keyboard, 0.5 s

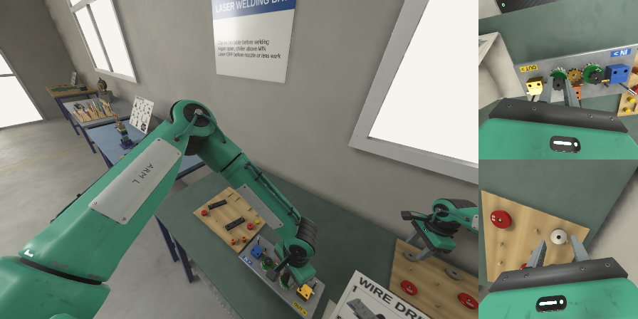R 648 625 350, -1 100 0, 22 0 98, 51. L 150 598 248, 0 100 0, -46 0 89, 22. Base. Camera 690, 0 55 84, 100 0 0

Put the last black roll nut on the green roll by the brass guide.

L> e43 x9
